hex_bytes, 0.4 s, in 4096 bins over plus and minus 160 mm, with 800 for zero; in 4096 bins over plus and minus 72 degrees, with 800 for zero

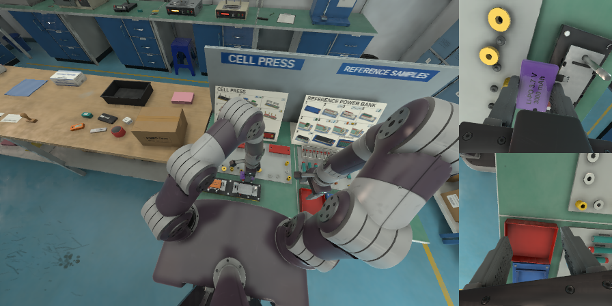R 336 650 218, 0 100 0, -10 0 100, 67. L 94 750 327, -5 100 -5, -7 -6 -100, 45. Base. Camera 1641, 0 85 53, 100 0 0

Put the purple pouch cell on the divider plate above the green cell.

7FF7FB8008008008004897E1ACB8A37FF7FD8648EE800800800
